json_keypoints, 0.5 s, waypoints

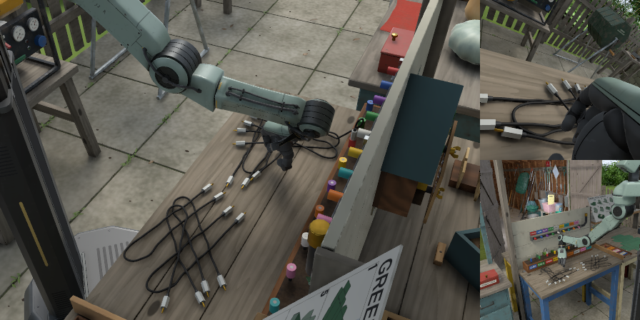R 555 -222 45, 0 5 -100, -16 99 5, 21, tips 22 29 129, 23 84 130, 8 53 89, -13 48 80. Base. Camera 163 -1175 980, 21 70 -68, 96 -29 0
{"arm": {"points": [554.4, -227.5, 164.6, 558.0, -241.8, 43.8, 551.5, -201.7, 45.7], "thumb": [22.3, 28.7, 128.9], "index": [22.5, 84.3, 130.5], "middle": [8.1, 52.5, 89.4], "ring": [-13.5, 48.5, 79.5]}, "base": [0.0, 0.0, 0.000]}

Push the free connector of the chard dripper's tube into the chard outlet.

{"arm": {"points": [546.9, -223.3, 160.5, 555.3, -240.4, 40.2, 548.7, -199.8, 41.1], "thumb": [22.3, 28.5, 129.2], "index": [22.7, 84.5, 130.7], "middle": [8.1, 53.0, 90.1], "ring": [-13.5, 47.9, 80.0]}, "base": [0.5, 0.0, 0.000]}
